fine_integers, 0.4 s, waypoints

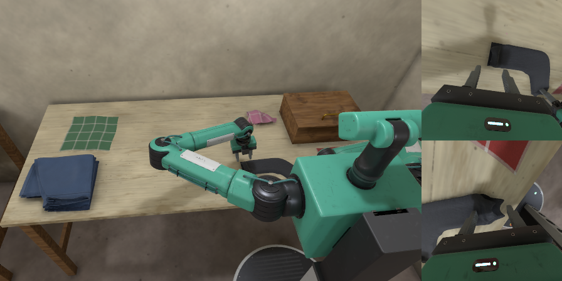R 335 -117 26, 0 -1 -100, -82 -57 1, 68. L 480 203 103, 1 -15 -99, 5 -99 15, 50. Base. Camera -359 505 1169, 67 -11 -74, -13 -99 3
33537,-11683,2588,27819,-14454,-21,6838,48026,20281,10315,29938,706,58,5042,0,0,0

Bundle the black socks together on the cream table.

33543,-11702,1112,27828,-14466,3,6838,46862,19553,14071,29300,738,101,5042,2,-3,0
